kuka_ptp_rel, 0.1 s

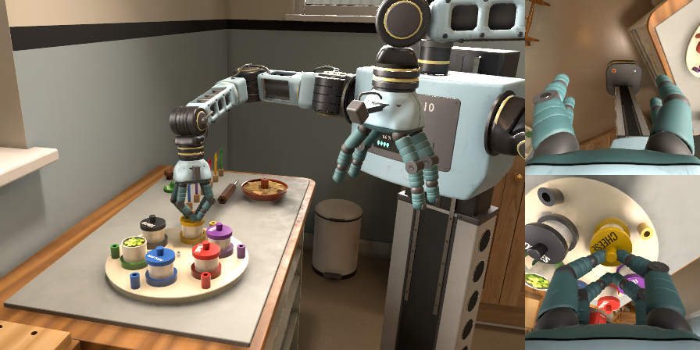R joints 97 91 -106 117 -89 75 46, 387 -371 105, 5 14 -99, -93 36 0, 8, tips 18 -14 130, 19 11 130, -19 5 130, -19 -5 129. L joints 143 37 -119 106 -50 87 -34, 410 140 335, 0 0 -100, 0 -100 0, 112, tips 19 66 131, 19 -66 131, -19 -66 131, -19 66 131. Torso joints 669. Base. Camera 964 482 561, -64 -69 -33, -74 67 2

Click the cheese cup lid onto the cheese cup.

R: PTP_REL {A1 -0.36, A2 -0.21, A3 -0.24, A4 -0.28, A5 -0.15, A6 -0.54, A7 -0.10}
R: GRIP(0.0)
L: PTP_REL {A1 -0.09, A2 -0.14, A3 0.00, A4 -0.18, A5 0.01, A6 0.01, A7 -0.06}
